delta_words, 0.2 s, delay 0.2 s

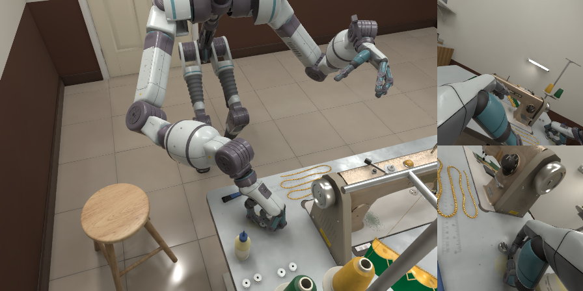R 133 845 467, -8 97 -22, 84 -5 -55, 5, tips 24 38 133, 27 73 135, 9 54 80. L 467 602 862, -60 46 -65, -67 15 73, 119, tips 21 13 152, 30 -130 154, 6 -130 154. Camera 847, 0 72 69, 100 0 0

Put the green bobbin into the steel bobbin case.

R left 1 up 24 ccw 2 close 5t501504499i501496498m500502498 L right 0
